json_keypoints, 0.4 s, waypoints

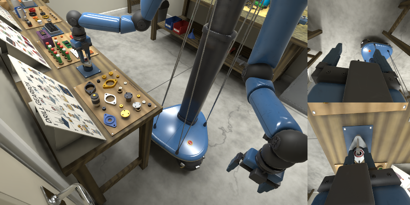R 383 -552 886, 0 0 -100, 100 -5 0, 30. L 477 403 924, 0 0 -100, 0 -100 0, 94. Base. Camera 832 242 1484, -56 -36 -75, -61 79 7
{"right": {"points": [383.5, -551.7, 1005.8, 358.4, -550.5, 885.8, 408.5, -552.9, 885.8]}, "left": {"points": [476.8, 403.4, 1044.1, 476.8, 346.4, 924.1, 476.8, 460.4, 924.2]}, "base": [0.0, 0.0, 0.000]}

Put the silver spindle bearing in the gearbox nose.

{"right": {"points": [384.2, -552.0, 1003.4, 364.8, -551.1, 883.4, 403.6, -553.0, 883.4]}, "left": {"points": [476.7, 403.6, 1044.1, 476.7, 346.6, 924.1, 476.7, 460.6, 924.1]}, "base": [0.0, 0.1, 0.000]}
